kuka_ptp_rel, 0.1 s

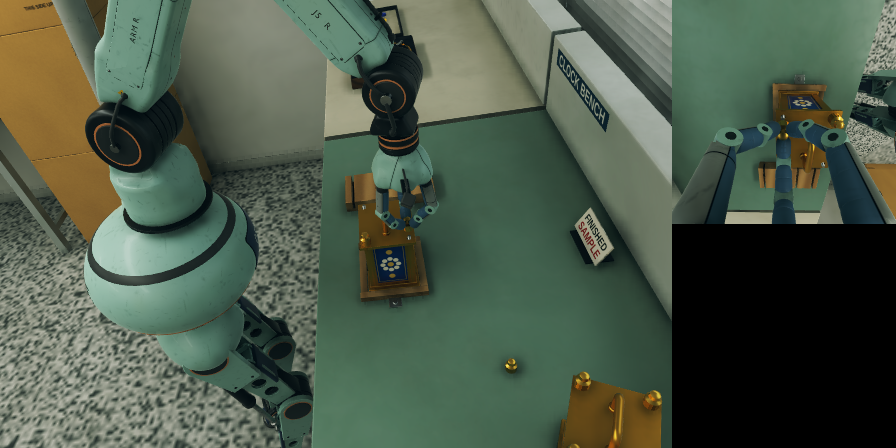R joints 33 24 117 4 36 -167, 359 -236 174, 0 0 -100, -66 75 1, 9, tips 0 -13 146, 10 6 146, -10 5 146. Torso joints 322. Base. Camera 121 -826 755, 15 73 -66, 93 -34 -17

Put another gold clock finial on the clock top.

PTP_REL {A1 -0.02, A2 0.56, A3 0.12, A4 0.06, A5 -0.68, A6 -0.06}
GRIP(0.0)
SET_index({index_x 0.9, index_y -1.3, index_z -0.2})
